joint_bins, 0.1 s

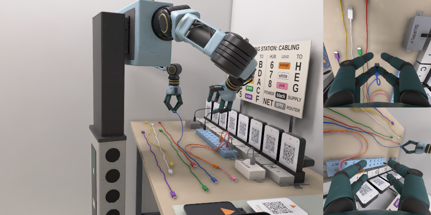R joints 12 69 -39 127 94 -53 -55, 332 -118 215, -1 71 -71, 1 71 71, 44, tips 19 -30 131, 19 30 131, -19 30 131, -19 -30 131. L joints 28 74 -61 125 58 -73 -137, 330 286 126, 2 1 -100, 99 -16 1, 15, tips 18 15 131, 19 -15 131, -19 -8 129, -19 8 129. Torso joints 840. Base. Camera -344 -1075 407, 40 90 -18, 92 -40 3

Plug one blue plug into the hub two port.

128 128 128 128 128 128 128 100 128 128 128 128 128 128 128 128 128 128 128 128 129 118 129 127 132 129 133 34 128 128 128 128 128 128 128 128 128 128 128 128 128 128 128 128
